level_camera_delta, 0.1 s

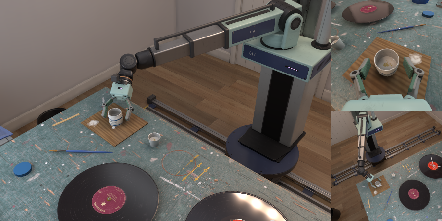R -219 849 1032, -19 50 -85, -97 0 22, 82. Camera 879, -2 62 78, 100 3 0

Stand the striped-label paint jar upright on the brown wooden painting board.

R507463528500500500500
